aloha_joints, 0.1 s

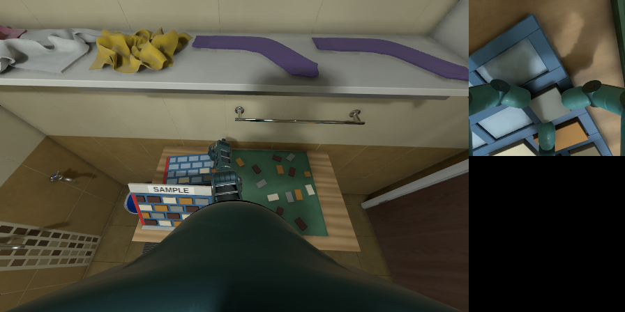R joints -7 36 36 29 -41 136, 592 104 14, -4 1 -100, -82 -58 2, 36, tips 0 -27 136, 22 13 136, -23 13 137. Torso joints 781. Base. Head 0 57. Camera 100 0 863, 54 0 -84, 0 -100 0
[-0.130, 0.628, 0.628, 0.498, -0.713, 2.379, 0.24, 0.000, -0.027, 0.136, 0.022, 0.013, 0.136, -0.023, 0.013, 0.137, 0.781, 0.000, 0.000, 0.000, 0.001, 1.000]

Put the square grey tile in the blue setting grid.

[-0.130, 0.628, 0.628, 0.498, -0.713, 2.379, 0.25, 0.000, -0.029, 0.136, 0.023, 0.013, 0.136, -0.024, 0.014, 0.137, 0.781, 0.000, 0.000, 0.000, 0.004, 1.000]
